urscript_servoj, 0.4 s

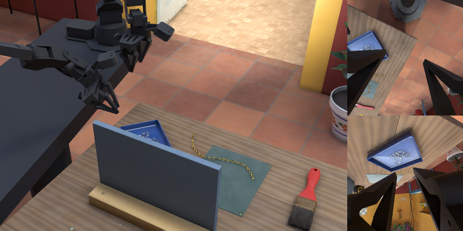R joints 67 13 107 -49 40 76, 340 -75 112, 62 21 -76, -37 93 -5, 30. L joints 54 24 68 1 86 53, 342 78 170, -1 -3 -100, 1 100 -3, 66. Camera 839 -1015 850, -26 76 -59, 94 33 0
servoj([1.1608, 0.2295, 1.8757, -0.8505, 0.7053, 1.3305]) # right
rq_move(140) # right
servoj([0.9373, 0.4274, 1.1920, 0.0245, 1.5015, 0.9217]) # left
rq_move(0) # left

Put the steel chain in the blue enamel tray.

halt
